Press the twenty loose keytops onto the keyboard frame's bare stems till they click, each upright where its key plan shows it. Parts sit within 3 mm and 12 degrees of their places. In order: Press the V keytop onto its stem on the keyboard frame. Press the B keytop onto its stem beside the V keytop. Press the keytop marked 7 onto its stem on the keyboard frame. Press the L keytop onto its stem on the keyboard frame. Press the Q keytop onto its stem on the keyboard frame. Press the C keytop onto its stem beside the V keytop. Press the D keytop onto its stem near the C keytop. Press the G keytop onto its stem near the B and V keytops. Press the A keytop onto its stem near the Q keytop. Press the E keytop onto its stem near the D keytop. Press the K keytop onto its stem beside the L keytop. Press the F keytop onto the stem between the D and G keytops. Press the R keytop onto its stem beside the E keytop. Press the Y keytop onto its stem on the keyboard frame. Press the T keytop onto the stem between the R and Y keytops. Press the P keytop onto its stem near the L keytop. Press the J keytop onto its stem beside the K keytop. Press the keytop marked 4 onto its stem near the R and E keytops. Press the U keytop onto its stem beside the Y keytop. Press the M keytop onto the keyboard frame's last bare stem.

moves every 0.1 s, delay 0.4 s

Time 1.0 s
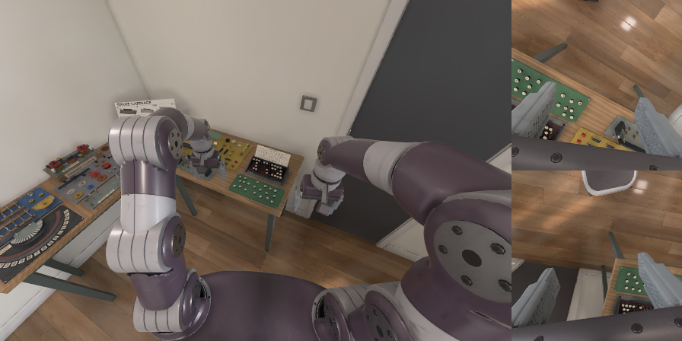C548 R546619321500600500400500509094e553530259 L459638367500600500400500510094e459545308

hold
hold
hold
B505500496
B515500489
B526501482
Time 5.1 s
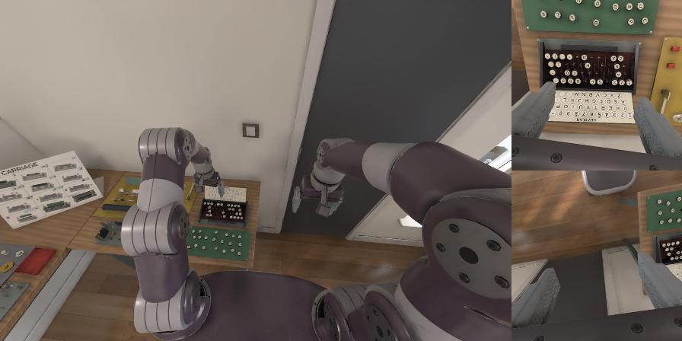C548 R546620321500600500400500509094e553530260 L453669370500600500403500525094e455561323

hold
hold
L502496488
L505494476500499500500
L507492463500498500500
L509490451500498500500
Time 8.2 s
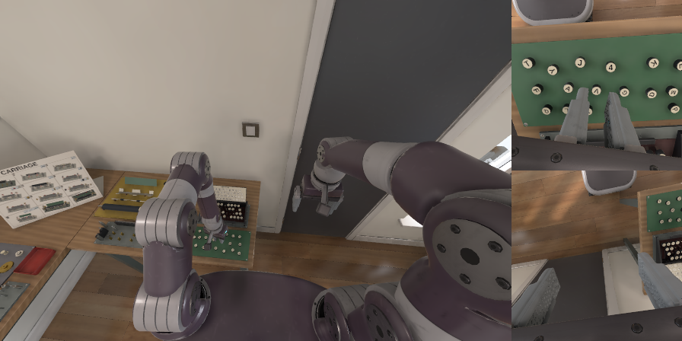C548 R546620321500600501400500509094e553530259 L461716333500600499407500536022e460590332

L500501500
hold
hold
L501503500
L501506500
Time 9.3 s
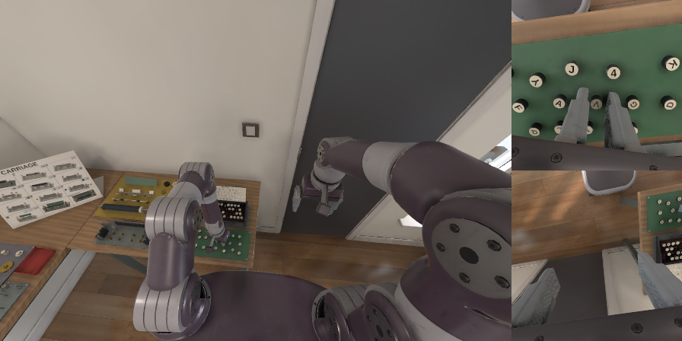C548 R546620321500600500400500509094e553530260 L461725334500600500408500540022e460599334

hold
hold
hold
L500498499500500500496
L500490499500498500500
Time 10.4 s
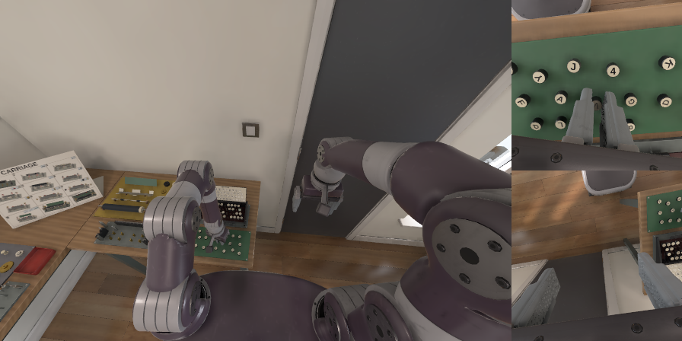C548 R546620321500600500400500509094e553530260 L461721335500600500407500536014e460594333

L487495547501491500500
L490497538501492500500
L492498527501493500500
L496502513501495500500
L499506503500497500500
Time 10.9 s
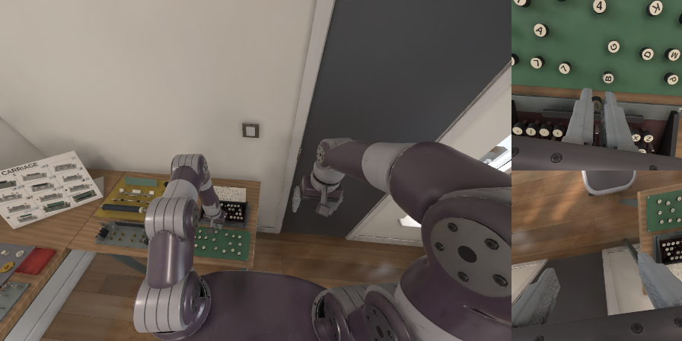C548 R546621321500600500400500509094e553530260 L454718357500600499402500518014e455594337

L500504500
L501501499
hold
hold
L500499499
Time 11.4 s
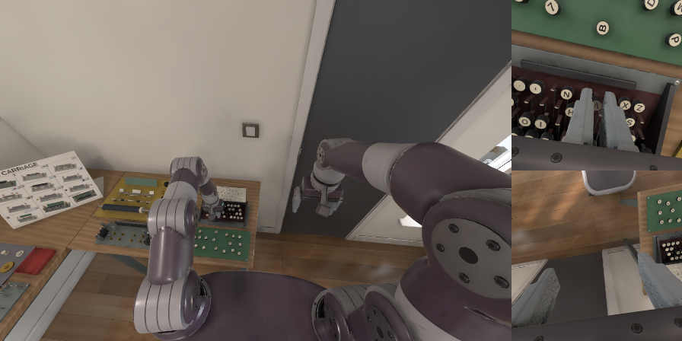C548 R546620321500600500400500509094e553530260 L452719368500600499400501508014e453599339

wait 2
L500501500
L499502500
L499502499
L500502499
L501503499
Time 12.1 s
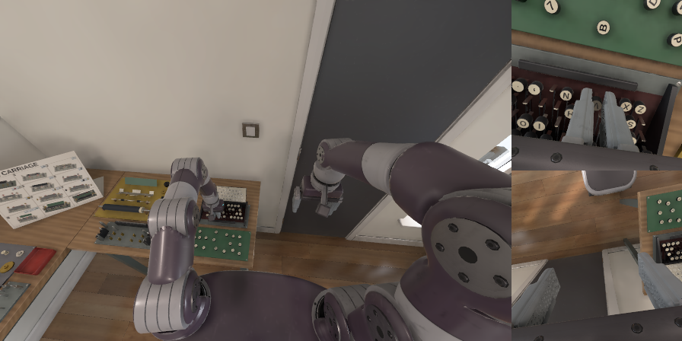C548 R546621321500600500400500509094e553530260 L452719368500600500400500508014e453599339

L501502499
hold
hold
L500499499
hold
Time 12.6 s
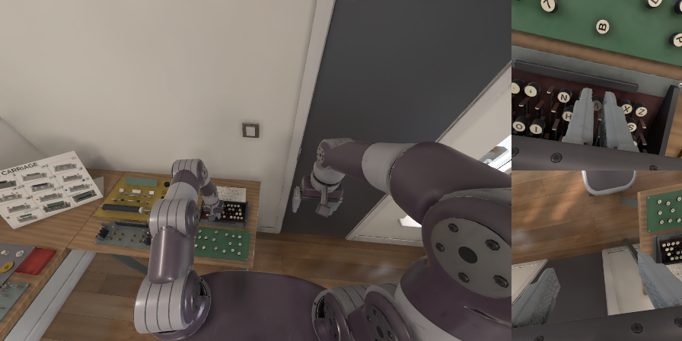C548 R546621321500600500400500509094e553530260 L452721368500600500400500508014e453601339

L500499499501500500510
L500499499501500500505
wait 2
L500497499
L500494499
L500494499500500500481
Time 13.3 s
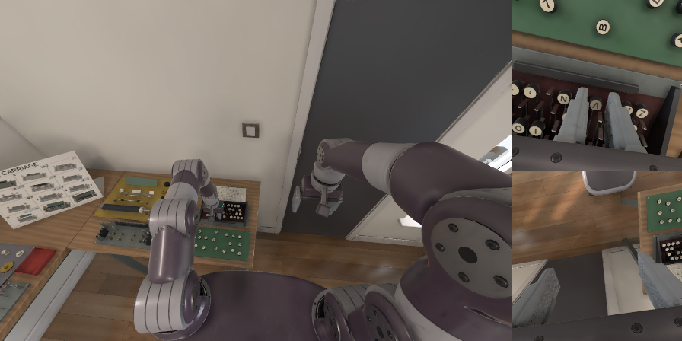C548 R546621321500600500400500509094e553530260 L451721368500600500400500508019e453601339

hold
hold
hold
L501502500
L501506499
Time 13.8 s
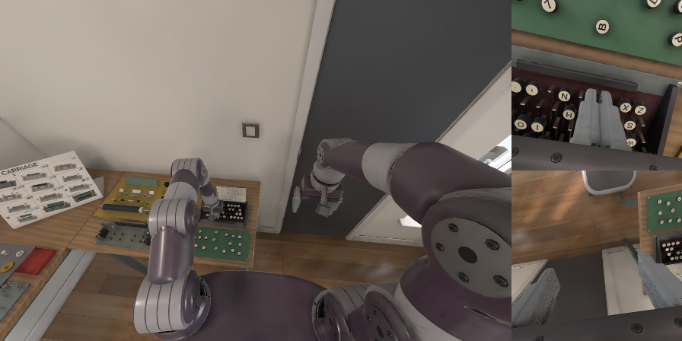C548 R546621321500600500400500509094e553530260 L451720368501600500400500508000e453599339

L500509499
L500511499
L500514499
L500514499499500500500
hold
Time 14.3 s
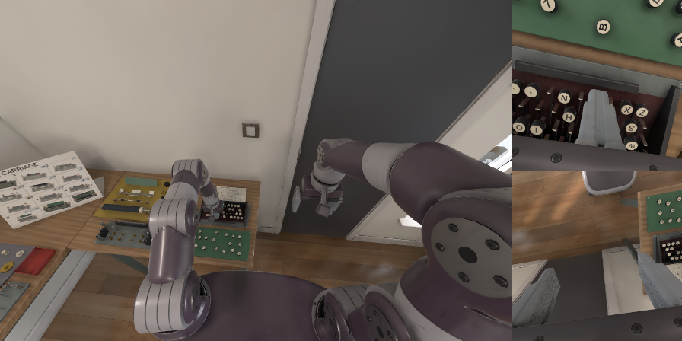C548 R546621321500600501400500509094e553531260 L451721368500600501400500508000e453601340

hold
L500500499
L500489498499502500522
L500486494500512500500
L500491485500524500500
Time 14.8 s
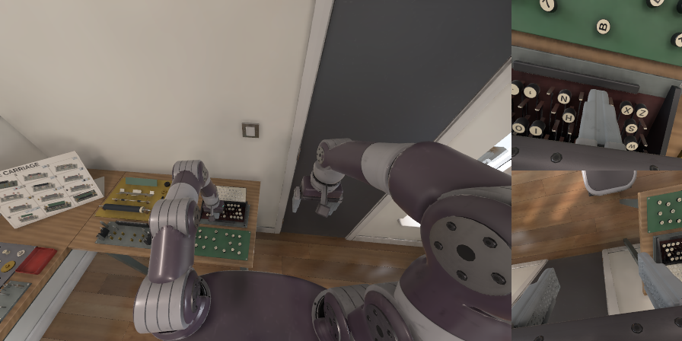C547 R546621321500600501400500509094e552531262 L451722369500600501400500508000e453602341

L499496476500537500500
L499499472500547500500
L499504471500551500500
L499507472500553500500
L499507477500553500500
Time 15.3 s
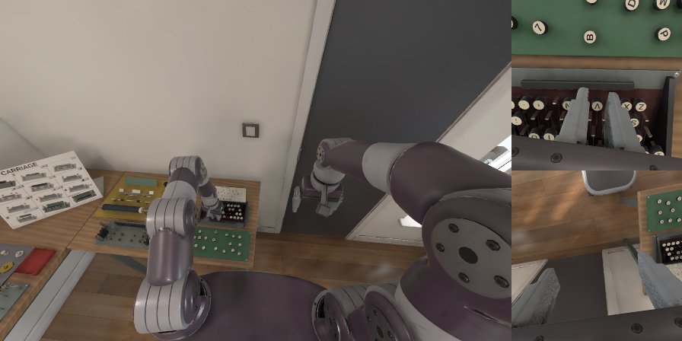C548 R546620321500600500400500509094e553530259 L451718362500600500409500542022e453595338

L500506483500550500500
L500508490500541500500
L500510496500529500500
L500506499500515500500
L501502499500505500500
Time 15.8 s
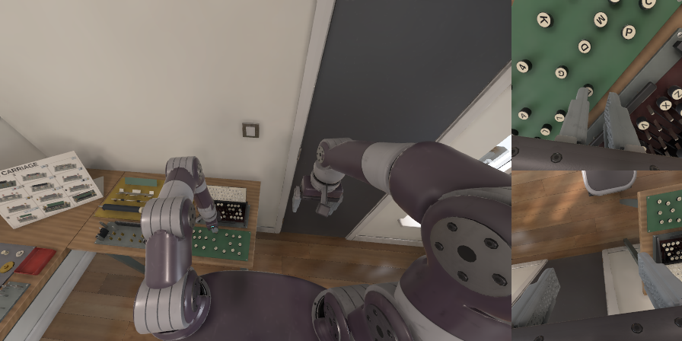C548 R546620321500600500400500509094e553530260 L451721349500600500485500599022e452596336

hold
L500499499
hold
L500502499
L500505499
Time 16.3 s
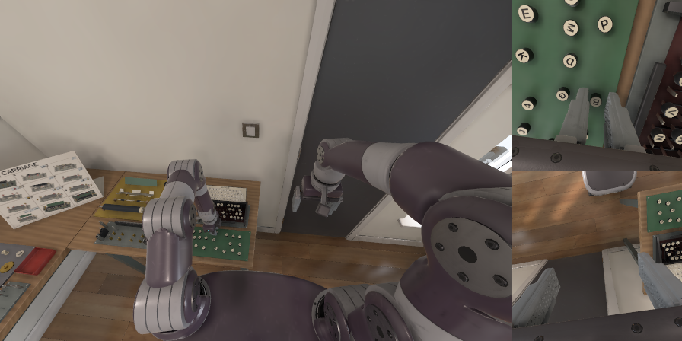C548 R546620321500600500400500509094e553530260 L451724348500600500513500599022e452599337

L500505500
L500502500500500500488
hold
hold
hold
L501498499500498500496
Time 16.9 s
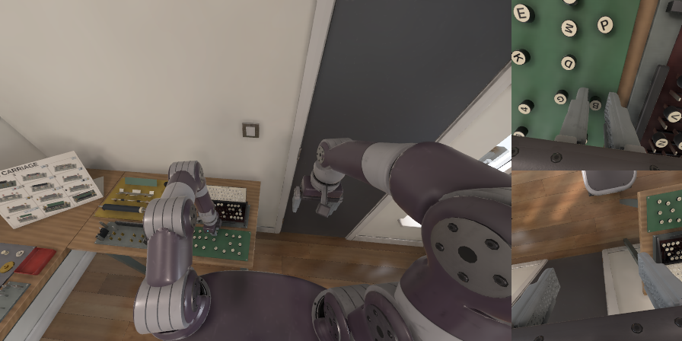C548 R546620321500600500400500509094e553530260 L451726348500600500513500599014e452601337

L501491499500491500505
L500484500500481500500
L502485505500468500500
L504490511500458500500
L506491520500454500500
L507491526500453500500
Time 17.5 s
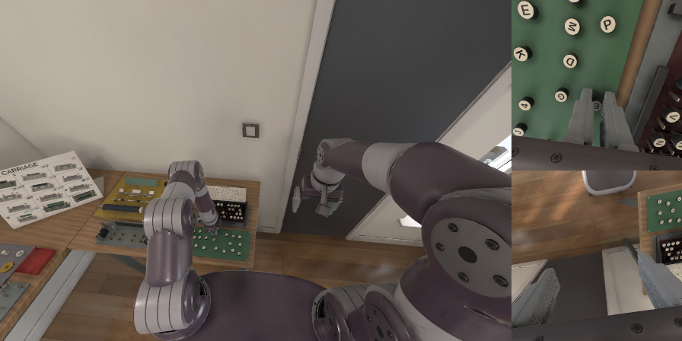C548 R546621321500600500400500509094e553530260 L451724348500600500503500600014e452597336

L508493527500453500500
L508495526500454500500
L507497521500458500500
L505499515501464500500
L503503507501475500500
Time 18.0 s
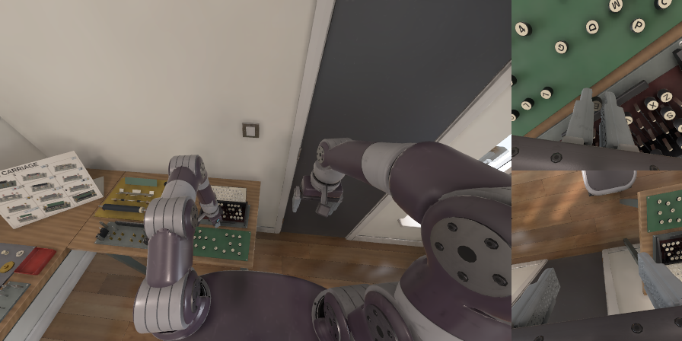C548 R546621321500600500400500509094e553530260 L454718358500600500429500570014e455595338

L501505502501486500500
L500504499500494500500
hold
hold
L500501500
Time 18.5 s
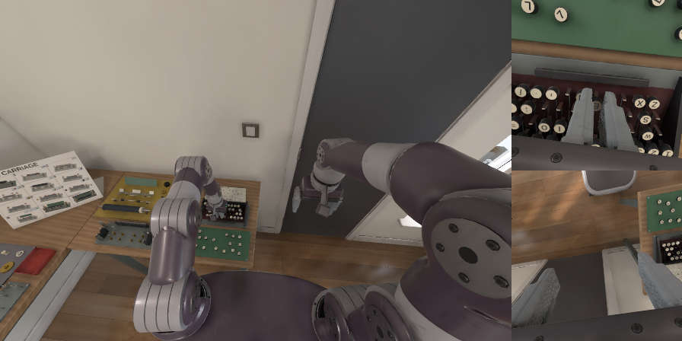C548 R546621321500600500400500509094e553530260 L456718367500600500401500513014e457598339

L500503500
L500504499
L500504498
hold
hold
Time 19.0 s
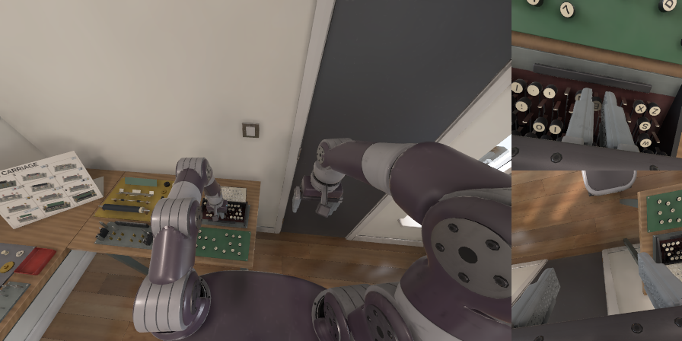C548 R546620321500600500400500509094e553530260 L456720367500600500400500510014e457600339

L500502498
hold
hold
L500499498
L500496497
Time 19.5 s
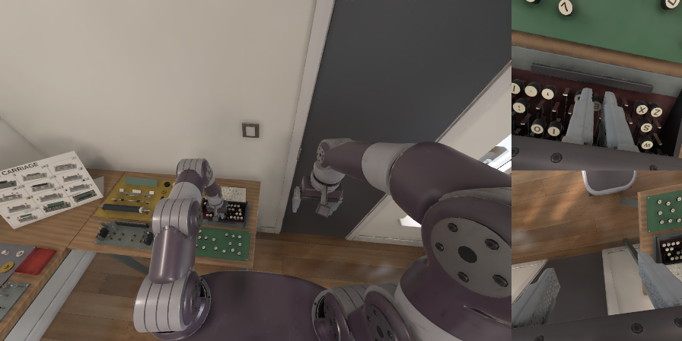C548 R546621321500600500400500509094e553530260 L456721368500600501400500510014e457600340

hold
L500498499
L500500499
L500501499
L500502499
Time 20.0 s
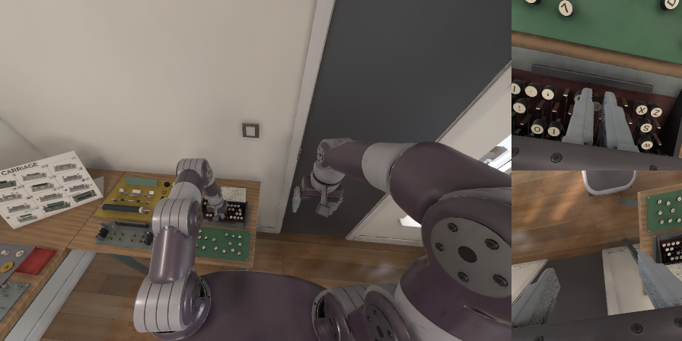C548 R546620321500600500400500509094e553530260 L456720367500600500400500510014e457599339

L500503499
hold
L500500499
hold
hold
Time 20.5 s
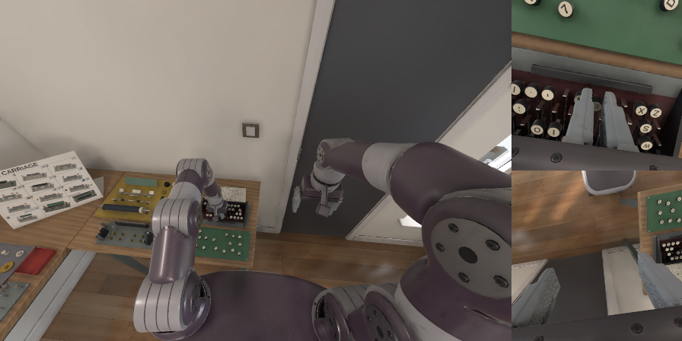C548 R546620321500600500400500509094e553530260 L456721367500600500401500510014e457600339

L500499499500500500510
L500499499500500500505
L500500499
hold
L500498499
L500495499
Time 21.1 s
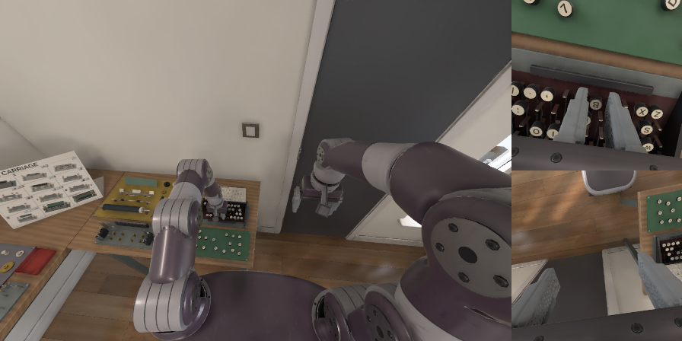C548 R546621321500600500400500509094e553530260 L456721367500600500401500510019e457600339

L500494500500500499481
L500496499
hold
hold
L501501500
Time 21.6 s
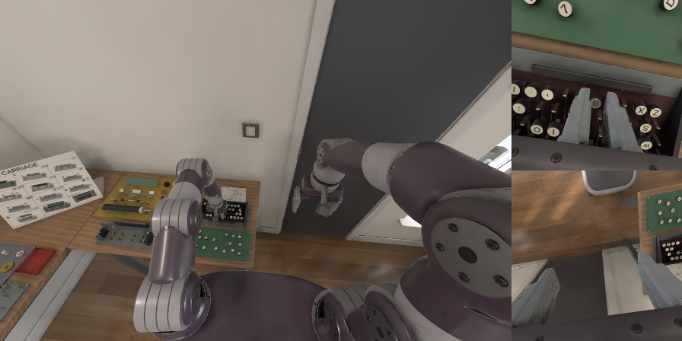C548 R546621321500600500400500509094e553530260 L456720367500600500401500510000e456599339

L501506499
L500509499
L500511499
L500513499
hold
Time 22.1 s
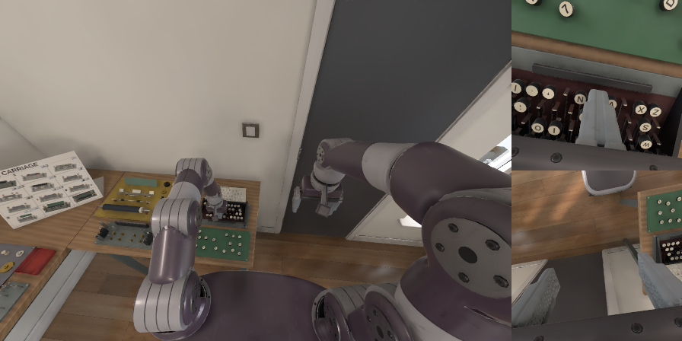C548 R546620321500600500400500509094e553530260 L456721367501600500401501510000e456600339

hold
L500513499499500500500
hold
hold
L500500499
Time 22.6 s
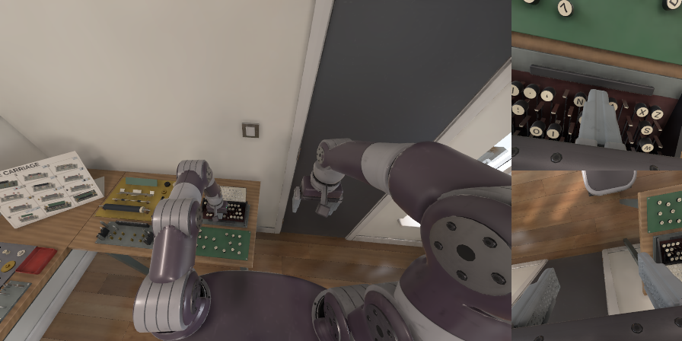C547 R546621321500600501400500509094e552531262 L456722369500600501400500510000e456602341

L500488498499502500522
L501486497500511500500
L503492491500523500500
L506496484500535500500
L508497482500545500500
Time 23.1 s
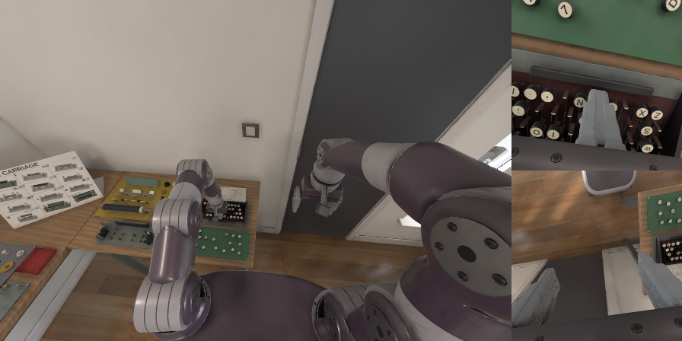C548 R546620321500600500400500509094e553530260 L456719367500600500401500511000e457599339

L508500480500549500500
L509501478500550500500
L510502477500550500500
L509504477500549500500
L509505479500549500500
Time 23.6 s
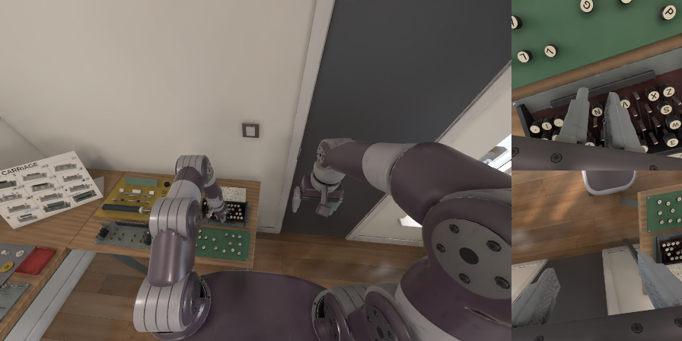C548 R546620321500600500400500509094e553530260 L459718360500600500431500572022e459595338

L508506480500549500500
L506505486500549500500e505503497
Re500502499 L504504490500547499500e503504494
Re500499500 L502506494500538499500e500507494
Re500497501 L500509497500528499500e499510497
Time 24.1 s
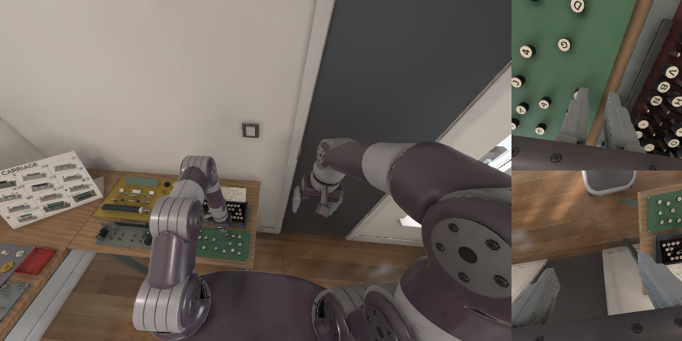C548 R546620321500600500400500509094e553530260 L464720348500600500519500598022e463595336

L500506499500515499500e499507499
Le499502500
L500500499
hold
hold
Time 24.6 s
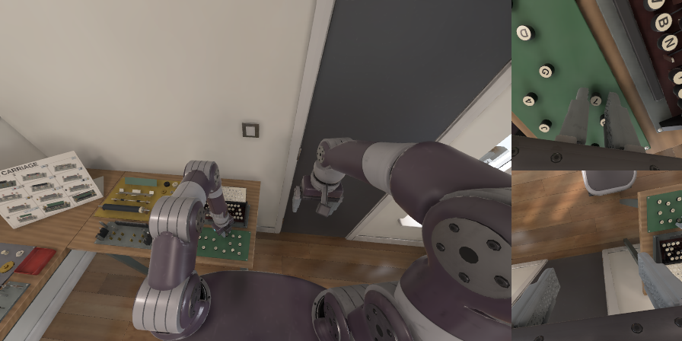C548 R546620321500600500400500509094e553530260 L465724346500600500573500568022e464598334

L500502499
L500506499
hold
L500502499500500500488
hold
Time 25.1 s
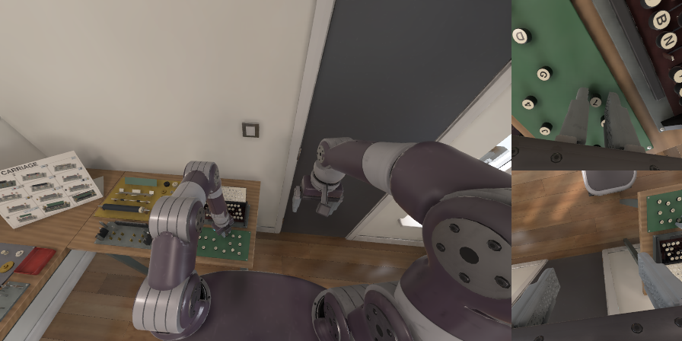C548 R546620321500600500400500509094e553530260 L465724346500600500573500568022e464599334

hold
hold
L500498500500498500500
L500490500500489500496
L500483501500478500505
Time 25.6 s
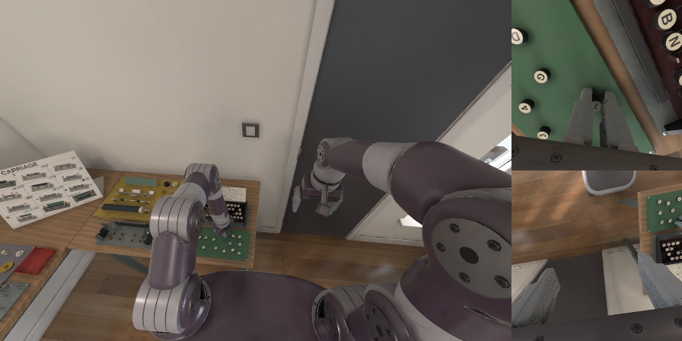C548 R546620321500600500400500509094e553530260 L465726346500600500573500568014e464600334

L499485507500464500500
L498489515500452500500
L497488526500447500500
L496486534499445500500
L495485539499445500500
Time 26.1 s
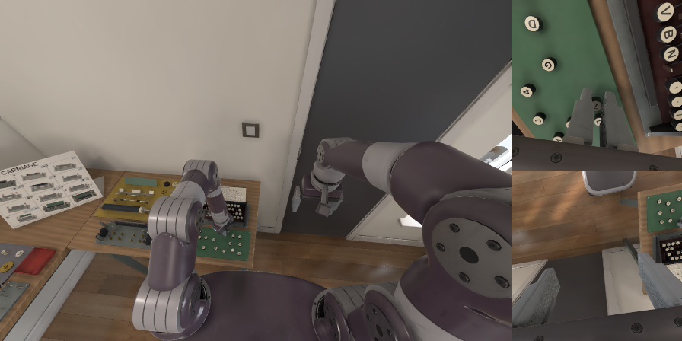C548 R546620321500600500400500509094e553530260 L465721347501600500546499589014e464595335

L494485542500445500500
L495488541500444500500
L496491537500445500500
L497493529500451501500
L497495520501458501500
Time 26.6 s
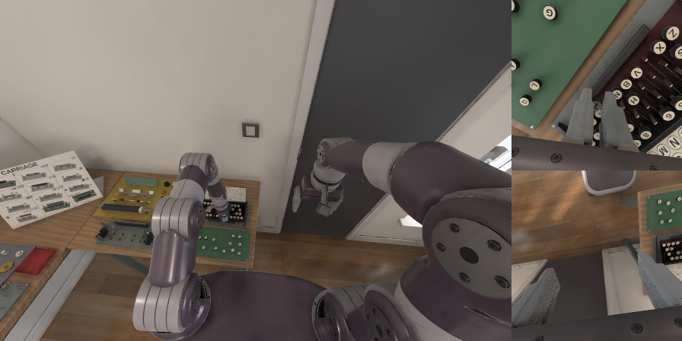C548 R546620321500600500400500509094e553530259 L463713366501600500447500585014e461593338

L499501510501471500500
L500505502500484500500
L500504499500493500500
hold
hold
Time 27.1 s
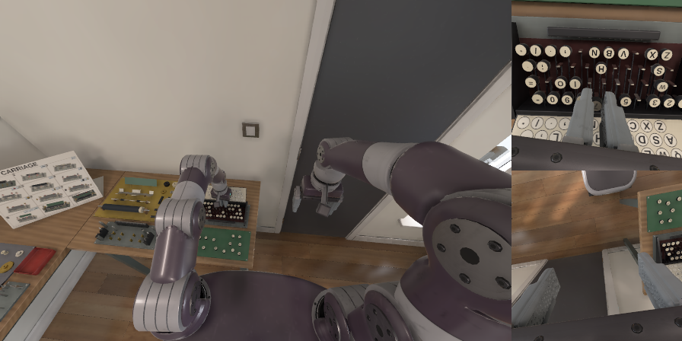C548 R546620321500600500400500509094e553530259 L461711381500600500401500517014e460598340

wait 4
L501499498
hold
L500499499
hold
hold
